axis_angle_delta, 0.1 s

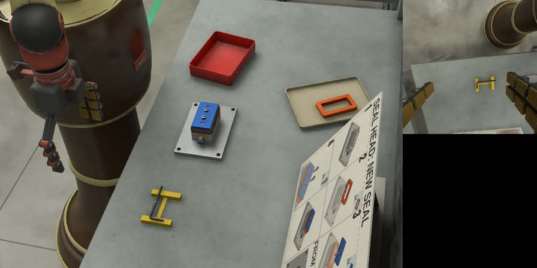R 314 -422 1112, 0 0 -100, -11 99 0, 132. Camera 929 -1018 1945, -34 61 -72, 91 42 -8

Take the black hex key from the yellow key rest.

position: 1.7 1.3 -2.7; rotation: -0.01 -0.02 1.00 16.0; gripper: 9.2
